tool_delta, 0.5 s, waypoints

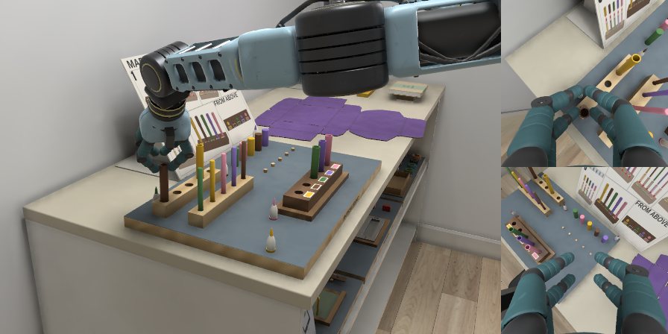R 188 209 1200, -51 84 -18, -32 0 95, 27, tips 19 -22 131, 19 22 131, -19 22 131, -19 -22 131. L -154 325 849, -17 84 52, 95 0 32, 0, tips 19 6 131, 19 -10 131, -19 -15 132, -19 15 131. Base. Camera 456, 1 37 93, 100 -3 0

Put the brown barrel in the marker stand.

R500500500500500500500t500500500i500500500m500500500r500500500 L518501472t500495498i500506499m500507498r500495499 B500500500
